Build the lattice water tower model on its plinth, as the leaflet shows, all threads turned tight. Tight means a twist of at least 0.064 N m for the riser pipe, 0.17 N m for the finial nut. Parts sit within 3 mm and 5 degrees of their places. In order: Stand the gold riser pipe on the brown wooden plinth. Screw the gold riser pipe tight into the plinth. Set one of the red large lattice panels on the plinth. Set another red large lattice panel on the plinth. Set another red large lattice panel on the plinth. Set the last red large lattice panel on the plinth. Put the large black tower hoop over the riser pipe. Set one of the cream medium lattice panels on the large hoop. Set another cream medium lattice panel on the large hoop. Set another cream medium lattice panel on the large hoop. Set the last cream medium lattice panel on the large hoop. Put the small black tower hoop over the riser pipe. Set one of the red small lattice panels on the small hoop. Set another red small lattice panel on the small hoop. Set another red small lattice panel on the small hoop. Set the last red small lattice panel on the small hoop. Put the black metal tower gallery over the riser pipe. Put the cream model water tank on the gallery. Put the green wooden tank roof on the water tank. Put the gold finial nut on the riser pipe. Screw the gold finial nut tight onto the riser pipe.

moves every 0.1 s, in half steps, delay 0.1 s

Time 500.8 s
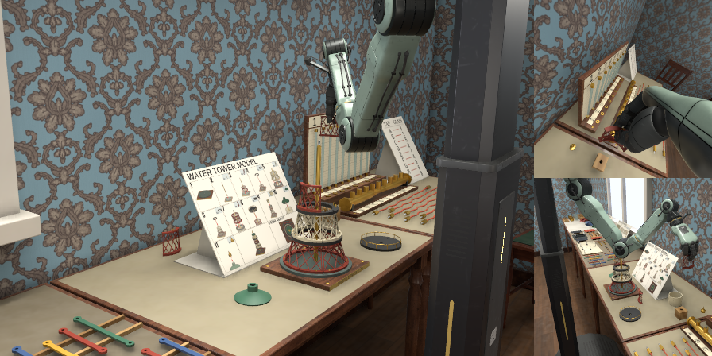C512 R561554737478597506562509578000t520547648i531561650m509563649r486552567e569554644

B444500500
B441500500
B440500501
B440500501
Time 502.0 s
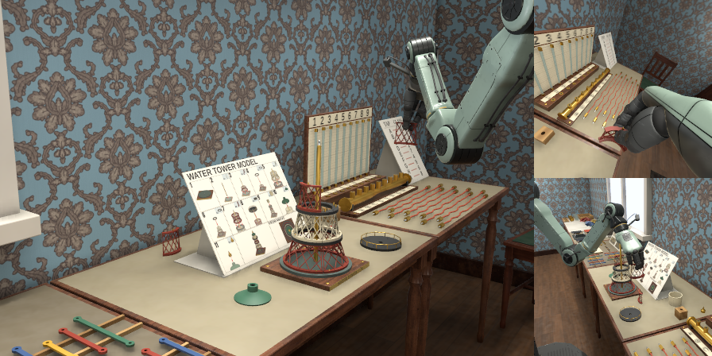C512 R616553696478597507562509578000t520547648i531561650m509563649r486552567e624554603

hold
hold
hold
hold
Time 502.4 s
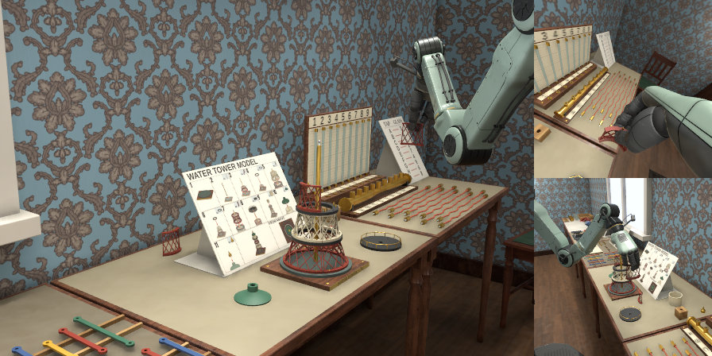C512 R619554694478597507562509578000t520547648i531561650m509563649r486552567e627554601

Ri497491497m499494498
hold
hold
hold
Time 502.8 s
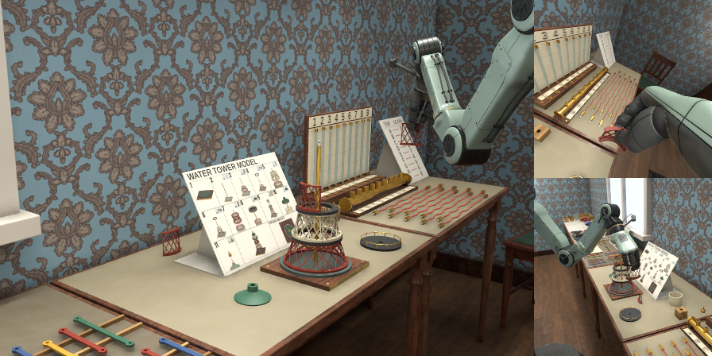C512 R618554694478597507562509578000t520547648i531561650m508563649r486552567e627554601

R488502493500494500500
R473504483500486500500
R454510471498480499500
R437516460498474499500
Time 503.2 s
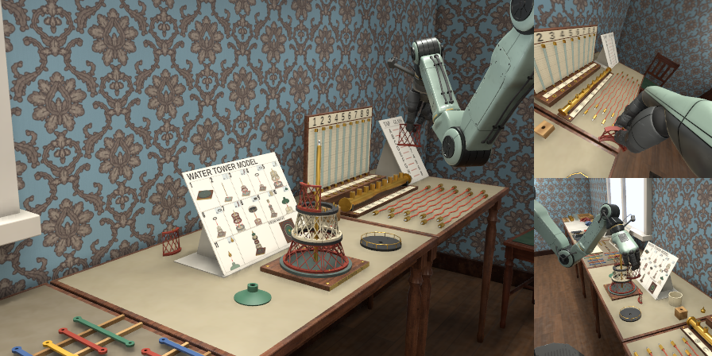C512 R615554692478597505558509581000t520547648i531561650m508563649r486552567e627555600

R424520451498468499500
R419524448498464499500
R417524446498464499500
R417524444497464500500
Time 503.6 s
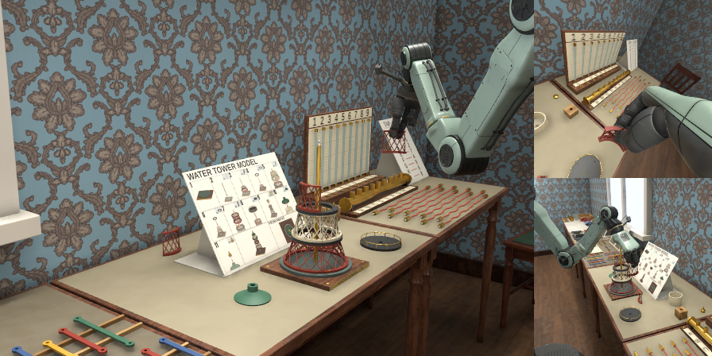C512 R602558683479598500540509591000t520547648i531561650m508563649r486552567e623559592

R417526444497462500500
R419524445497462500500
R419524445496464502500
R419524445496464502500
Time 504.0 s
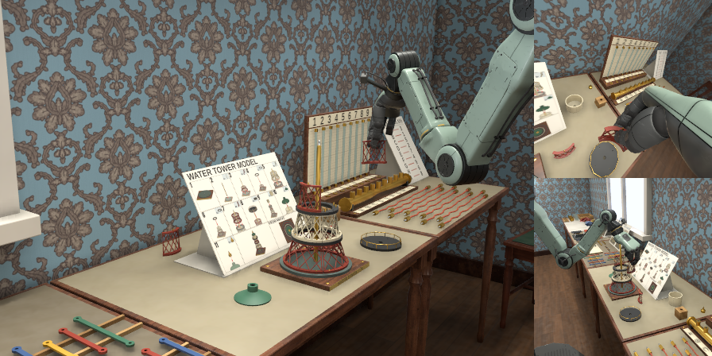C512 R581564669481598492510510599000t520547648i531561650m508563649r486552567e619563584

R420524446497464500500t503516494i497490496
R419522445499464502500
R417522444497464503500
R418522442496464502500
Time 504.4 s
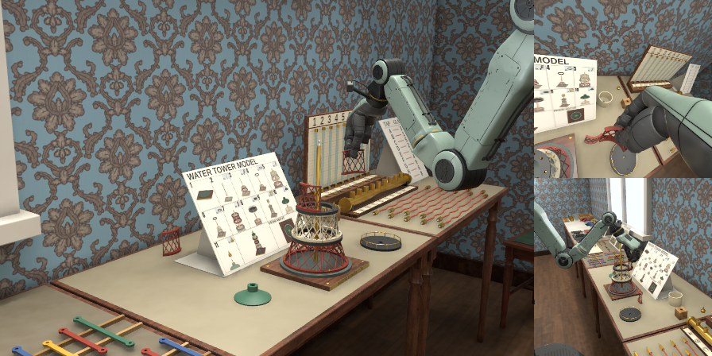C512 R563570657484598486482511598000t520547648i530561650m508563649r486552567e615565578

R417520444497464500500
R416518445499464502500
R414514444497464503500
R414512444497464503500
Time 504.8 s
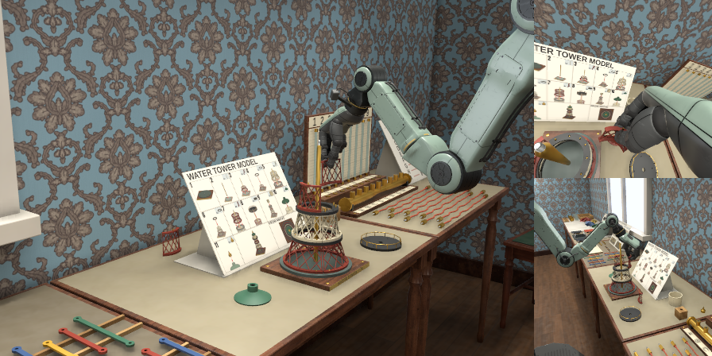C512 R544574644489597480455513589000t520547648i530561650m508563649r486552567e611565575

R420510449499468502500
R431508458499472502500
R450506470497478503500
R469504481497484503500
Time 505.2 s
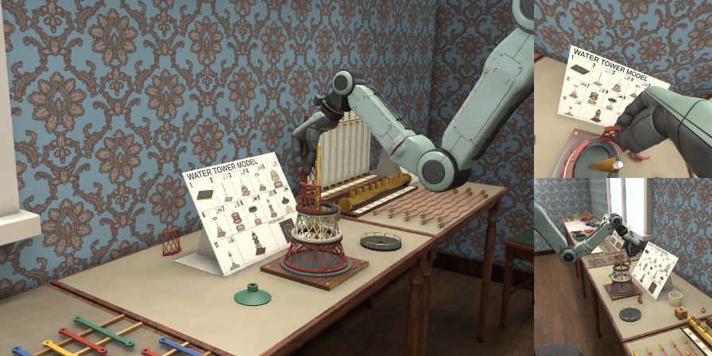C512 R529577633494597477437514576000t520547648i530561650m508563649r486552567e604563574

R492510488499492502500
R508514491
R509510495
hold
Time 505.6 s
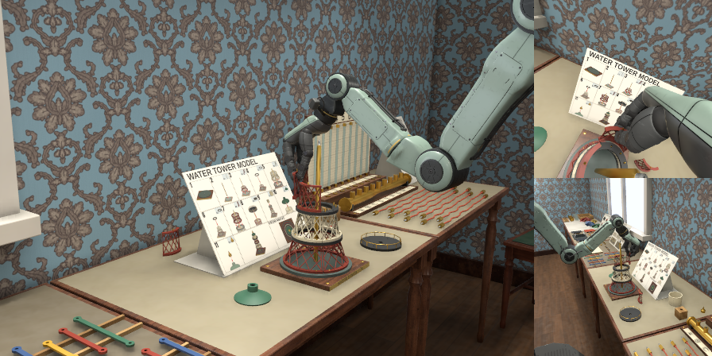C512 R524579628496597475429514569000t520547648i530561650m508563649r486552567e604564573

hold
Rt502515495i498490496
R500500500
R507504498499496502500
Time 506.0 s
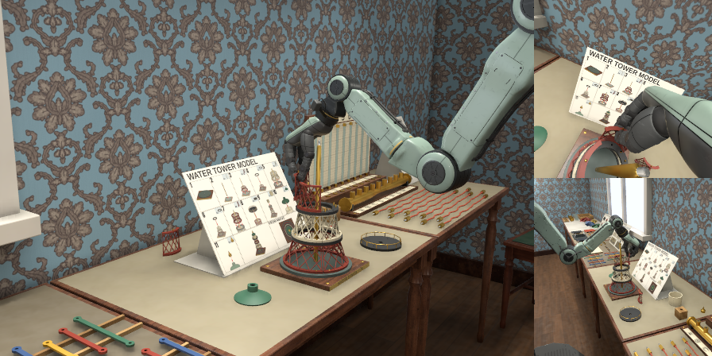C512 R524580628495597475429514569000t520547648i530561650m508563649r486552567e605564572

R514506496499492502500
R511504496
hold
hold
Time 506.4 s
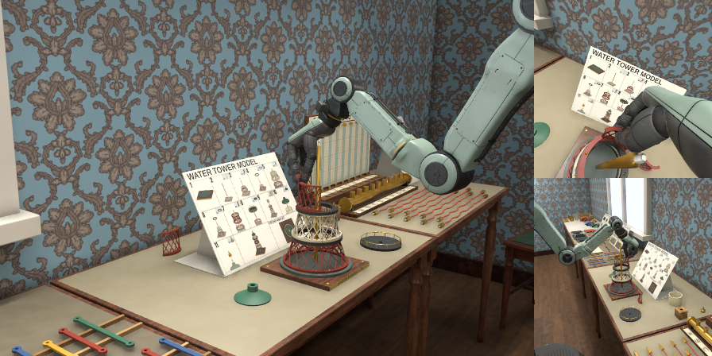C512 R526581628495597475427514566000t519547648i530561650m508563649r486552567e606565572

hold
hold
R500500500500502500500
R500502500501504498500
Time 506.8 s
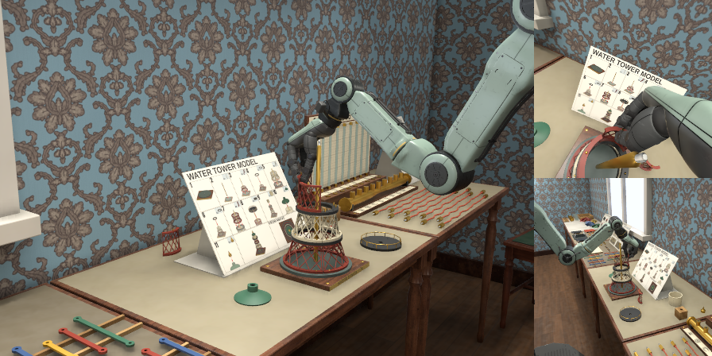C512 R526581628496597475427514566000t519547648i530561650m508563649r486552567e606565572

R500506500501504498500
R498510499
R500514497
R501514498
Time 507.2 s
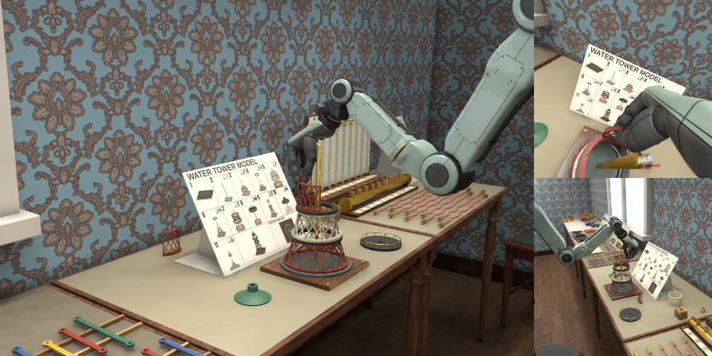C512 R526582628496597475428514568000t519547648i530561650m508563649r486552567e606565571

R500508500
hold
hold
Rt501508497i499495498m500497498
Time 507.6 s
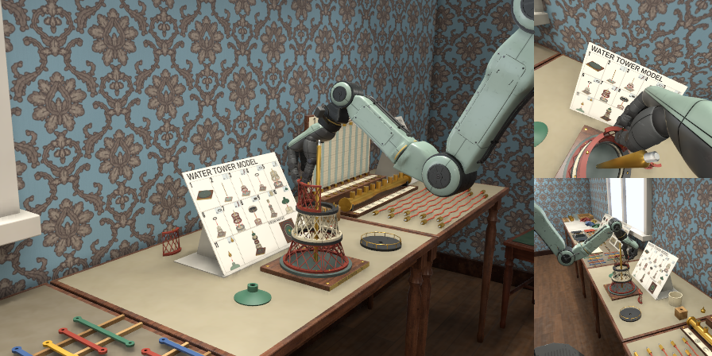C512 R526584627495597475428514568000t519547648i530560650m508562649r486552567e607565571

Rt500501500i500500501m500500501
Rt500499500i500501500m500501500
Ri500501500m500501500
R500502500t500500499i500501500m500501500
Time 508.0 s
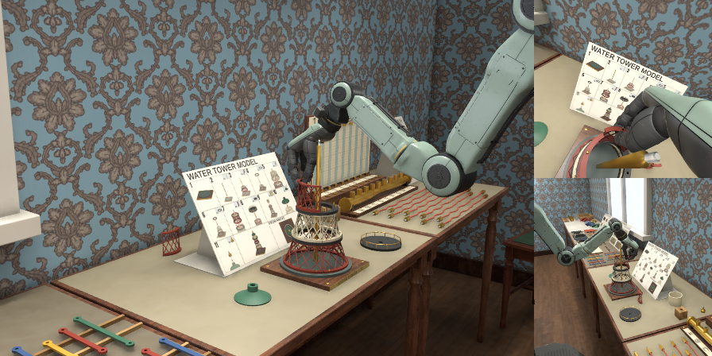C512 R526584627496597475428514568000t519545649i530561650m508563650r486552567e607566570

Rt500499500i500502500m500502500
Rt500495500i500505500m500505500r500500501
Rt501492500i500512501m500508500r500498505
Rt501494500i500509500r500499506
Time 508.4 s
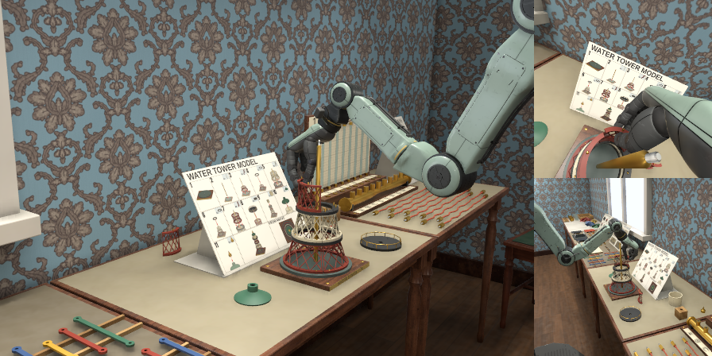C512 R526584627496597475428514568005t519542648i530565650m508567649r486552568e607566570

Rr500499506
Rr500499506
Rr500499505
Rt500500501r500498505
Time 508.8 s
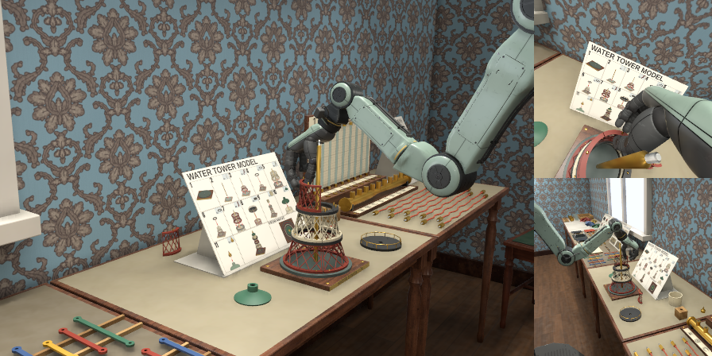C512 R526584627496597475428514568016t520537648i530572650m508572650r487550576e607566570

Rr500499503
hold
Rt500501500
hold
R502496501500502497500t500497499i500504500m500504500
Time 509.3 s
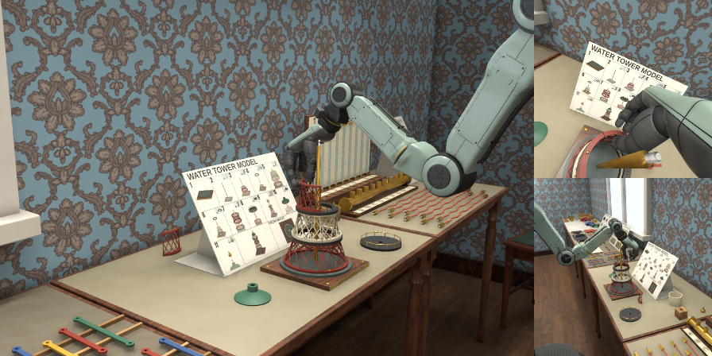C512 R526584627496597475428514568016t520537649i530572650m508572650r487548580e607566570

R507488503499502494500t500495499i500505500m500506500
R510482503496500492500t500496500
R512480504496500489500
R509476505494500488500
